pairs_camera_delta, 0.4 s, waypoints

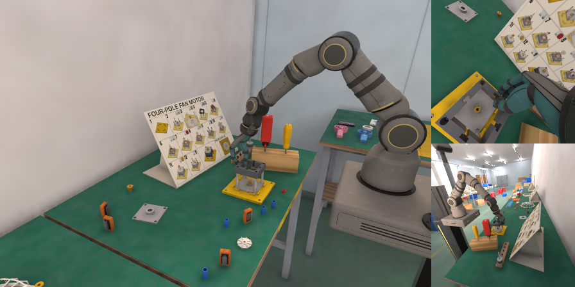R 98 72 1051, 26 95 14, -84 15 53, 8, tips 13 29 104, 19 50 104, 4 51 105. Base. Camera 577, 1 -92 -40

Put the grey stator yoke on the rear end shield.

position x=+0 y=+24 z=+10 rotation rx=-0.3 ry=+0.1 rz=-0.2 grip=-8 thumb thumb_x=+1 thumb_y=+22 thumb_z=-9 index index_x=-2 index_y=-11 index_z=-4 middle middle_x=+0 middle_y=-9 middle_z=-4
